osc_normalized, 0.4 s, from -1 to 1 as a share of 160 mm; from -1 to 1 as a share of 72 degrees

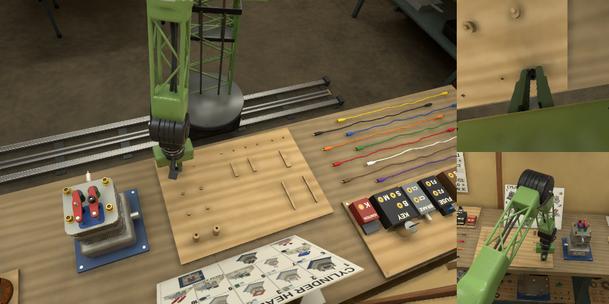R 886 -119 12, 0 0 -100, 31 -95 0, 13. Base. Camera 1339 -40 864, -53 9 -85, 4 100 9

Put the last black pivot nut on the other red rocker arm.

[0.064, -0.060, 0.180, 0.000, 0.000, 0.088, 0.99, 0.000, 0.000, 0.000]
